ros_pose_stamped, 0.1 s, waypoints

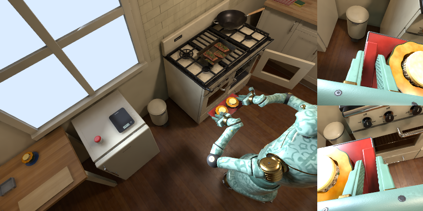R 542 -138 980, 76 0 -65, 0 -100 1, 22. L 540 140 981, 77 1 -64, 1 -100 -1, 22. Base. Camera 233 734 2218, 47 -22 -85, -59 -79 -13
right_pose: {position: {x: 0.5421, y: -0.1382, z: 0.9799}, orientation: {x: 0.910, y: 0.001, z: 0.416, w: 0.003}}
right_gripper: {position: 0.0215}
left_pose: {position: {x: 0.5401, y: 0.1396, z: 0.9806}, orientation: {x: -0.906, y: -0.002, z: -0.422, w: 0.005}}
left_gripper: {position: 0.0215}
base: {forward: 0.0000, left: 0.0000, turn_left: 0.000}

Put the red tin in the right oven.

right_pose: {position: {x: 0.5415, y: -0.1378, z: 0.9811}, orientation: {x: 0.909, y: 0.002, z: 0.417, w: 0.003}}
right_gripper: {position: 0.0000}
left_pose: {position: {x: 0.5395, y: 0.1393, z: 0.9813}, orientation: {x: -0.906, y: -0.002, z: -0.424, w: 0.005}}
left_gripper: {position: 0.0000}
base: {forward: -0.0043, left: -0.0143, turn_left: 0.000}
